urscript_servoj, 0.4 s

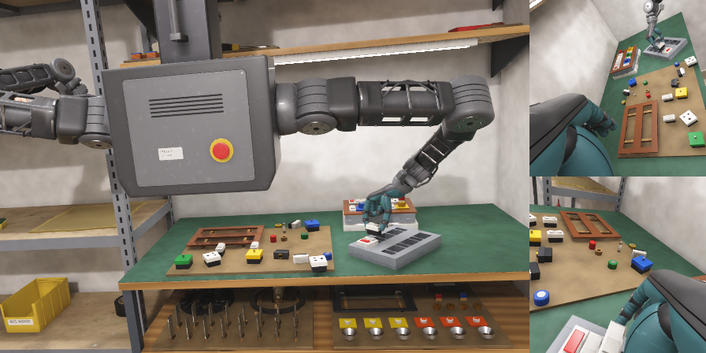R joints 56 89 -89 99 135 -45 -62, 382 -406 89, -23 24 -94, 69 72 1, 25, tips 15 19 124, 15 74 126, 6 45 63, -10 44 56. L joints 63 117 -46 127 136 -70 -46, 321 382 419, 1 1 -100, -51 86 0, 96, tips 15 12 123, 21 -106 124, 4 -106 125, -13 -107 122. Torso joints 468. Base. Camera -924 -256 538, 97 13 -21, 12 -99 -8
servoj([0.9780, 1.5469, -1.5604, 1.7330, 2.3617, -0.7859, -1.0759]) # right
rq_move(188) # right
set_thumb([0.015, 0.019, 0.124]) # right
set_index([0.015, 0.074, 0.126]) # right
set_middle([0.006, 0.045, 0.063]) # right
set_ring([-0.010, 0.044, 0.056]) # right
servoj([1.0991, 2.0351, -0.8099, 2.2168, 2.3777, -1.2293, -0.8062]) # left
rq_move(0) # left
set_thumb([0.015, 0.012, 0.123]) # left
set_index([0.021, -0.106, 0.124]) # left
set_middle([0.004, -0.106, 0.125]) # left
set_ring([-0.013, -0.107, 0.122]) # left
set_torso([0.468])
set_base([0.000, 0.000, 0.0000])

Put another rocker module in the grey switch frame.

servoj([0.9528, 1.5098, -1.5708, 1.6849, 2.3932, -0.7824, -1.1145]) # right
rq_move(229) # right
set_thumb([0.016, 0.035, 0.121]) # right
set_index([0.017, 0.058, 0.122]) # right
set_ring([-0.010, 0.043, 0.056]) # right
